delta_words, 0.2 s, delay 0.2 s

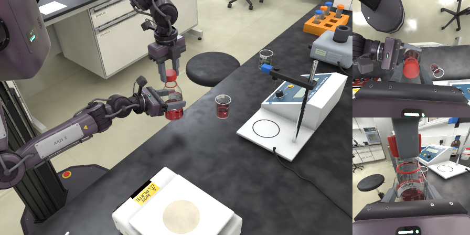R -40 658 841, 85 26 46, 48 0 -88, 69. L -56 558 834, 0 100 0, 77 0 64, 40. Camera 766, -4 66 75, 100 6 0

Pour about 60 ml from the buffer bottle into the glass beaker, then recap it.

R up 1 close 10 L down 6 close 10
